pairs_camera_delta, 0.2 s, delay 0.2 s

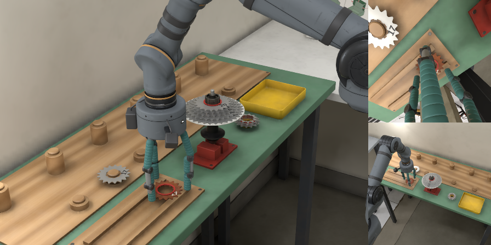R -41 134 1321, 3 88 48, 54 -41 73, 81. Base. Camera 775, -3 -88 -48

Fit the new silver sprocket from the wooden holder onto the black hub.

position x=-11 y=-30 z=-10 rotation rx=+0.3 ry=-7.8 rz=-3.3 grip=+3 | base forward=+0 left=+0 turn_left=+0.0
